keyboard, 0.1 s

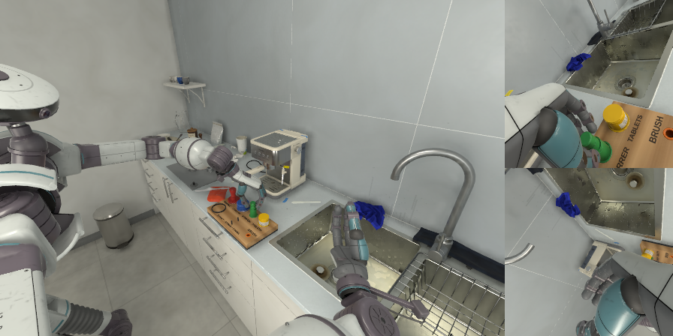R 219 371 465, 9 -70 70, 3 71 70, 36, tips 21 30 153, 34 86 155, 9 86 155. L -32 598 832, 1 100 1, -100 1 -8, 27, tips 21 -35 152, 35 -82 154, 6 -83 154. Base. Camera 696, -2 45 89, 100 5 0

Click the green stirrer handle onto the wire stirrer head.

L> r10 z10 thumb 0 -1 0 index -1 1 0 middle 0 1 1
